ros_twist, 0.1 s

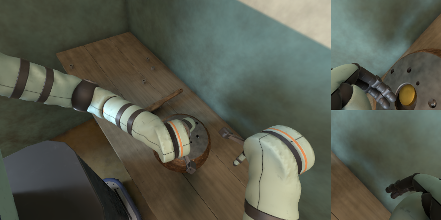R 539 -202 224, 0 0 -100, 100 0 0, 81, tips 13 -10 103, 18 89 104, 3 90 105. L 458 -37 158, 6 19 -98, -97 -22 -10, 52, tips -17 17 92, 18 -48 105, 3 -48 105. Base. Camera 233 -165 632, 41 40 -82, 78 -61 10

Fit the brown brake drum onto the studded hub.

right_twist: {linear: {x: -0.006, y: 0.004, z: -0.009}, angular: {x: 0.13, y: 0.15, z: -0.17}}
right_gripper: {position: 0.081}
right_thumb: {thumb_x: 0.000, thumb_y: 0.000, thumb_z: 0.000}
right_index: {index_x: 0.000, index_y: 0.000, index_z: 0.000}
right_middle: {middle_x: 0.000, middle_y: 0.000, middle_z: 0.000}
left_twist: {linear: {x: 0.001, y: 0.013, z: 0.042}, angular: {x: 0.00, y: 0.00, z: 0.00}}
left_gripper: {position: 0.060}
left_thumb: {thumb_x: 0.244, thumb_y: -0.200, thumb_z: 0.132}
left_index: {index_x: 0.001, index_y: -0.267, index_z: 0.000}
left_middle: {middle_x: 0.000, middle_y: -0.261, middle_z: 0.000}
cmd_vel: {linear: {x: 0.000, y: 0.000}, angular: {z: 0.00}}
